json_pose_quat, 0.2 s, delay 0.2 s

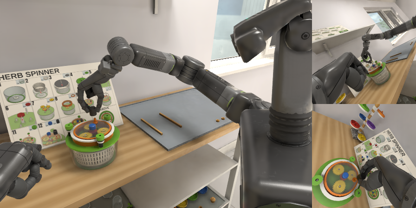R 599 -140 167, 1 0 -100, 97 26 1, 16, tips 15 29 125, 24 60 125, 6 60 125, -10 43 56, -22 42 51. L 500 151 180, 15 -75 -64, -12 63 -77, 0, tips 21 -44 80, 18 -47 124, 6 -44 74, -10 -40 66, -22 -39 60. Base. Camera 182 385 467, 30 -86 -40, -94 -34 2
{"right": {"position": [0.599, -0.140, 0.167], "rotation": [0.005, 0.608, 0.794, 0.002], "gripper": 0.016, "thumb": [0.015, 0.029, 0.125], "index": [0.024, 0.060, 0.125], "middle": [0.006, 0.060, 0.125], "ring": [-0.010, 0.043, 0.056], "little": [-0.022, 0.042, 0.051]}, "left": {"position": [0.500, 0.151, 0.180], "rotation": [0.041, -0.085, 0.902, -0.420], "gripper": 0.000, "thumb": [0.021, -0.044, 0.080], "index": [0.018, -0.047, 0.124], "middle": [0.006, -0.044, 0.074], "ring": [-0.010, -0.040, 0.066], "little": [-0.022, -0.039, 0.060]}, "base": [0.000, 0.000, 0.000]}

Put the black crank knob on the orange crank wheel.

{"right": {"position": [0.597, -0.141, 0.168], "gripper": 0.001, "thumb": [0.016, 0.042, 0.121], "index": [0.022, 0.053, 0.123], "middle": [0.006, 0.055, 0.123], "ring": [-0.010, 0.044, 0.055], "little": [-0.021, 0.041, 0.052]}, "left": {"rotation": [0.042, -0.084, 0.903, -0.420], "index": [0.018, -0.048, 0.125], "middle": [0.006, -0.043, 0.074], "ring": [-0.010, -0.041, 0.067], "little": [-0.022, -0.039, 0.059]}}
